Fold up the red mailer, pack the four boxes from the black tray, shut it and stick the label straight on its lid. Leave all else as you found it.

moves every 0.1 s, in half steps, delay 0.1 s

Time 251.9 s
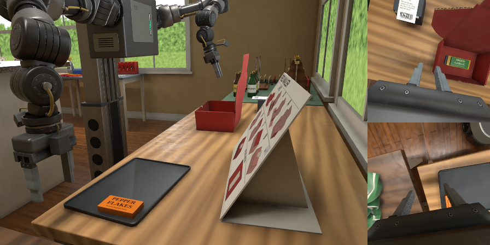C515 R431571378500600500535500594074e406472426 L546538601532594489468500405030e552443653

hold
R511498496
R538498487
R561500479
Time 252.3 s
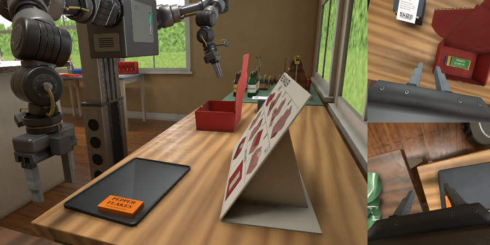C515 R432571377500600500535500594074e409473426 L546538601533594489468500405030e552443653

R561502479
R546500484500502500500
hold
R504498497
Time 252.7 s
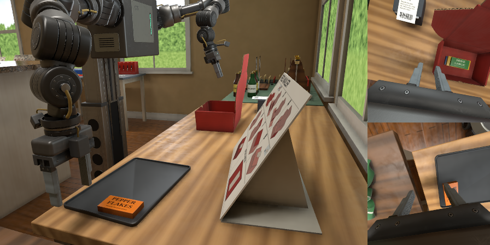C515 R443571373500600500536500593074e421477426 L547539601532594489468500405030e552443653

hold
hold
R471502511
R443500522
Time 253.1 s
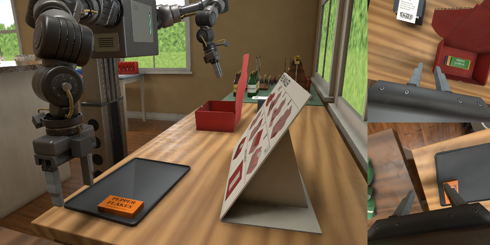C515 R443571374500600500536500593074e419477426 L546538601532594489468500405030e552443653

R425498525
R435496524
R460498515
hold
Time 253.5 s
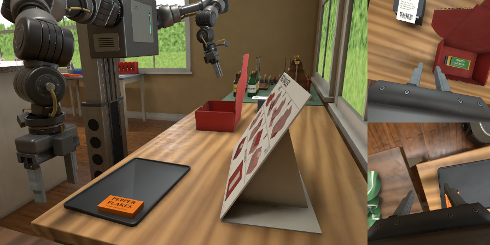C515 R430571378500600500536500593074e405471427 L546538601533594489468500405030e552443653

hold
hold
hold
hold
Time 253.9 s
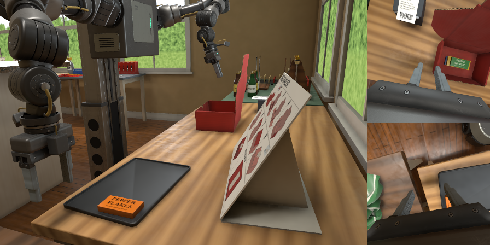C515 R430571378500600500536500593074e405471427 L547539601532594489468500405030e552443653

hold
R498500500
hold
hold
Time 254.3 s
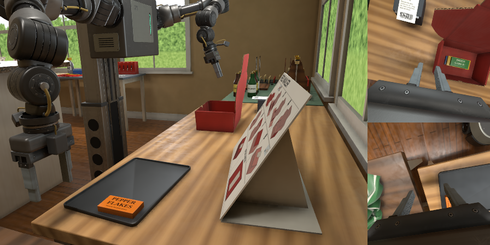C515 R429571378500600500536500593074e404471427 L546538601532594489468500405030e552443653

hold
R525498492
R551498481e558520494
R565500478e576524491
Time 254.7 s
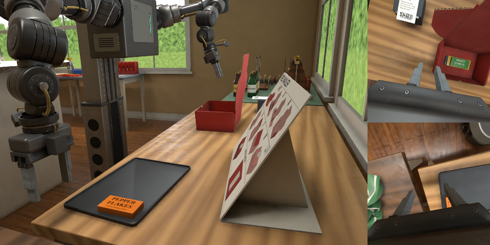C515 R432571377501600500536500593074e409473426 L546538601533594489468500405030e552443653

R557500480
R532500488
hold
R498498498
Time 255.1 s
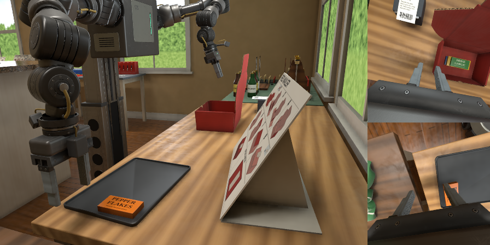C515 R441571374500600500536500593074e419476426 L547539601532594489468500405030e552443653

R500500500
hold
R489500506
R462500515
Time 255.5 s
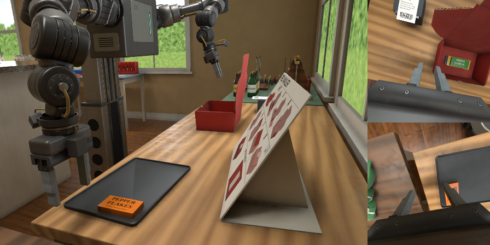C515 R441571374500600500536500593074e418476426 L546538601532594489468500405030e552443653

R443500520
R439500521
R456498516
hold
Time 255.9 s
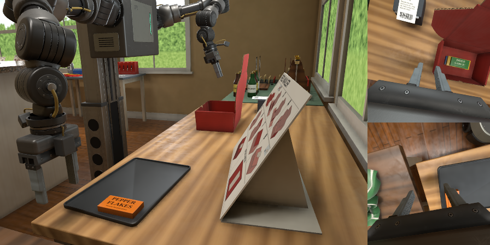C515 R430571378500600500536500593074e406471426 L546538601533594489468500405030e552443653

R498500502
hold
hold
R525498492
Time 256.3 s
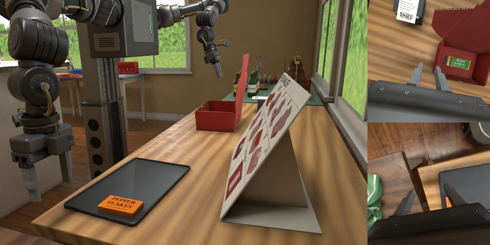C515 R430571378500600500536500593074e405471427 L547539601532594489468500405030e552443653

R552498483
R566500480
R556502482
R534500488
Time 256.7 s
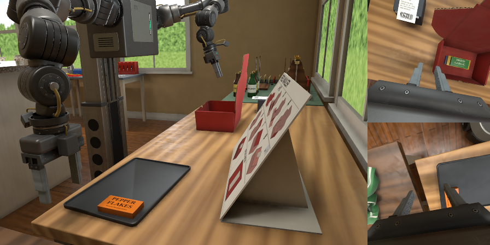C515 R438571375501600500536500593074e417476426 L546538601532594489468500405030e552443653

hold
hold
hold
hold
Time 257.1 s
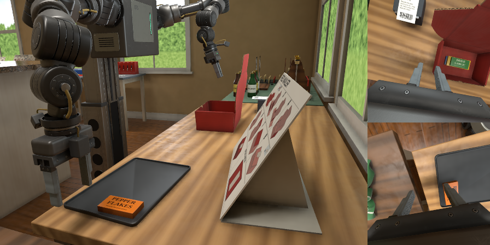C515 R441571374500600500536500593074e419477426 L546538601533594489468500405030e552443653

hold
hold
R502500500
hold
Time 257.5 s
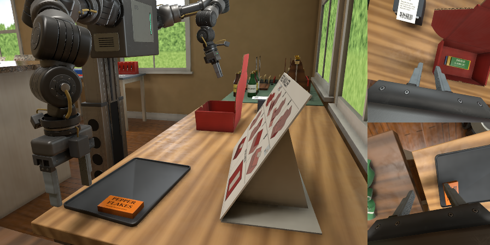C515 R441571374500600500536500593074e420477426 L546538601532594489468500405030e552443653

hold
hold
R475500510
R449498521
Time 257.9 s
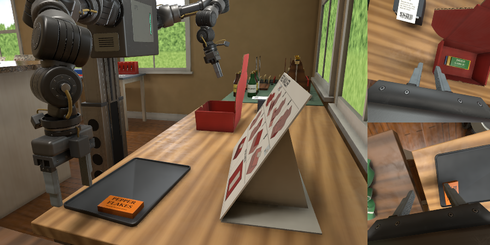C515 R442571374500600500536500593074e418476426 L546538601532594489468500405030e552443653

R433496526
R445496522
R468498514
hold
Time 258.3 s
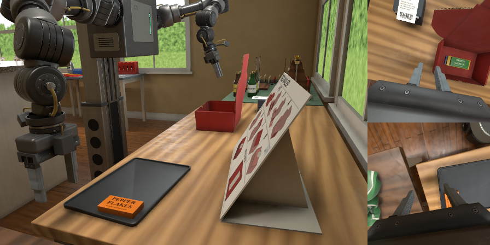C515 R430571378500600500536500593074e405471427 L546538601533594489468500405030e552443653

hold
hold
R498500500
hold
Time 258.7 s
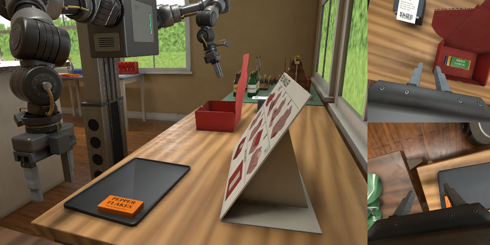C515 R430571378500600500536500593074e405471427 L546539601532594489468500405030e552443653

hold
R498500500
R496500499
hold
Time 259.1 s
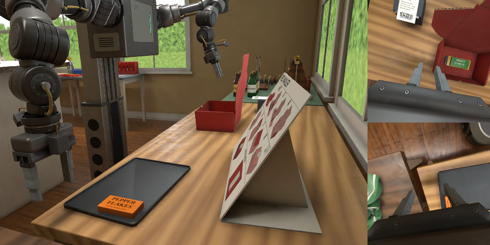C515 R430571378500600500536500593074e405471427 L546538601532594489468500405030e552443653

hold
hold
hold
R529500491
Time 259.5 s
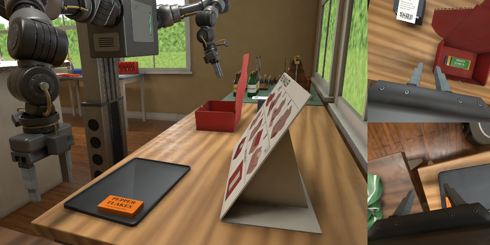C515 R429571378500600500536500593074e405471427 L546538601532594489468500405030e552443653

R553500480
R567500476
R555500480
R534500488
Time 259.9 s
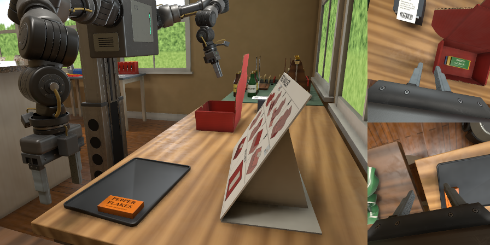C515 R439571375501600500536500593074e417477426 L546538601532594489468500405030e552443653

R511500496
R500498500
hold
hold
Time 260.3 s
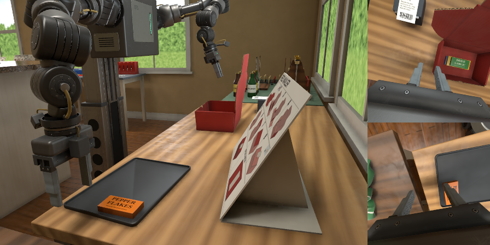C515 R441571374500600500536500593074e420477426 L546538601533594489468500405030e552443653

hold
hold
R502500500
hold
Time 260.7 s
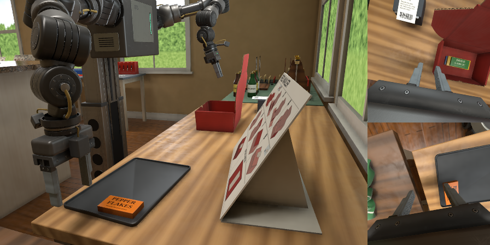C515 R442571374500600500536500593074e420477426 L546538601532594489468500405030e552443653

R502500502
hold
hold
hold
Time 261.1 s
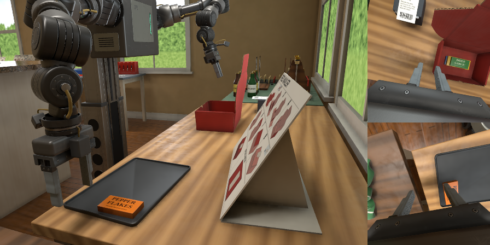C515 R442571374500600500536500593074e420477426 L546538601532594489468500405030e552443653

R470500511
R441498523
R427496525
R439496523
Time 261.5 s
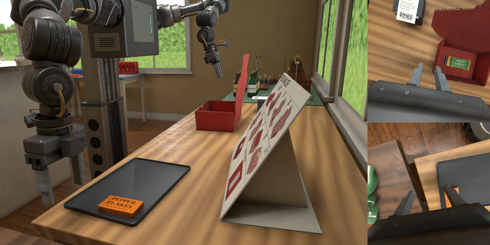C515 R433571377500600500536500593074e409473426 L546538601532594489468500405030e552443653

R462498517
hold
hold
hold
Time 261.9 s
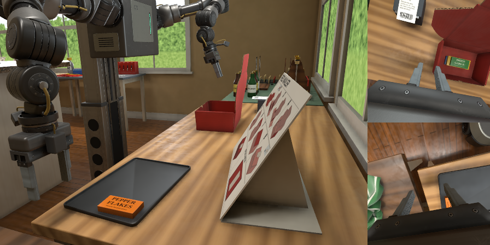C515 R429571379500600500536500593074e403471427 L546538601532594489468500405030e552443653

hold
hold
hold
R498500500
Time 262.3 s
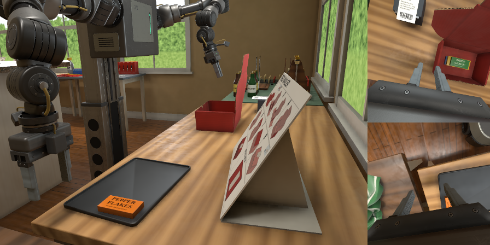C515 R428571379500600500536500593074e403471427 L546538601532594489468500405030e552443653

hold
hold
hold
R525498490
R551498479
